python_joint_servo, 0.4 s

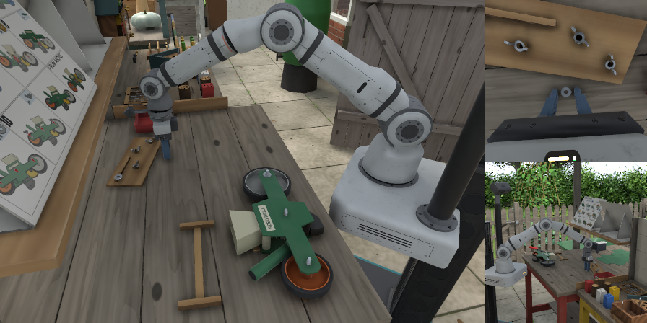R joints -22 51 70 0 59 -20, 682 252 15, 0 0 -100, 67 -74 0, 32. Torso joints 453. Base. Camera 51 865 568, 41 -71 -57, -87 -50 0
arm.servo_j([-0.385, 0.890, 1.219, -0.001, 1.037, -0.353])
arm.gripper.move(0.032)
torso.move(0.453)
base.move(0.000, 0.000, 0.000)

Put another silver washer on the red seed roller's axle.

arm.servo_j([-0.387, 0.898, 1.216, -0.002, 1.032, -0.351])
arm.gripper.move(0.001)
